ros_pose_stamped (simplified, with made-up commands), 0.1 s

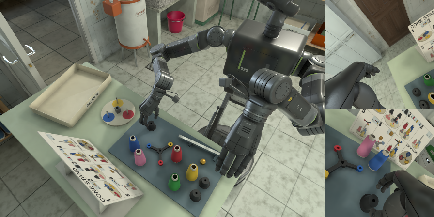R 464 -329 72, 0 0 -100, 97 -26 0, 46, tips 15 16 124, 24 77 125, 6 77 125, -10 40 66, -21 39 60. L 603 71 380, 0 0 -100, -100 0 0, 96, tips 15 12 123, 21 -106 124, 4 -106 125, -13 -107 122, -28 -104 102. Camera 938 78 941, -51 -36 -78, -56 83 -1
right_pose: {position: {x: 0.4639, y: -0.3286, z: 0.0716}, orientation: {x: -0.794, y: -0.608, z: -0.001, w: 0.001}}
right_gripper: {position: 0.0461}
right_thumb: {thumb_x: 0.0151, thumb_y: 0.0159, thumb_z: 0.1243}
right_index: {index_x: 0.0237, index_y: 0.0772, index_z: 0.1254}
right_middle: {middle_x: 0.0058, middle_y: 0.0767, middle_z: 0.1254}
right_ring: {ring_x: -0.0096, ring_y: 0.0401, ring_z: 0.0662}
right_little: {little_x: -0.0214, little_y: 0.0389, little_z: 0.0598}
left_pose: {position: {x: 0.6026, y: 0.0709, z: 0.3804}, orientation: {x: 0.708, y: -0.706, z: -0.002, w: 0.000}}
left_gripper: {position: 0.0960}
left_thumb: {thumb_x: 0.0151, thumb_y: 0.0120, thumb_z: 0.1231}
left_index: {index_x: 0.0211, index_y: -0.1057, index_z: 0.1242}
left_middle: {middle_x: 0.0040, middle_y: -0.1062, middle_z: 0.1253}
left_ring: {ring_x: -0.0125, ring_y: -0.1069, ring_z: 0.1215}
left_little: {little_x: -0.0281, little_y: -0.1044, little_z: 0.1022}

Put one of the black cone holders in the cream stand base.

right_pose: {position: {x: 0.4640, y: -0.3292, z: 0.0642}, orientation: {x: -0.794, y: -0.608, z: -0.001, w: 0.000}}
right_gripper: {position: 0.0463}
right_thumb: {thumb_x: 0.0152, thumb_y: 0.0154, thumb_z: 0.1243}
right_index: {index_x: 0.0238, index_y: 0.0770, index_z: 0.1254}
right_middle: {middle_x: 0.0058, middle_y: 0.0769, middle_z: 0.1254}
right_ring: {ring_x: -0.0096, ring_y: 0.0402, ring_z: 0.0655}
right_little: {little_x: -0.0203, little_y: 0.0389, little_z: 0.0598}
left_pose: {position: {x: 0.6026, y: 0.0708, z: 0.3803}, orientation: {x: 0.708, y: -0.706, z: -0.002, w: 0.001}}
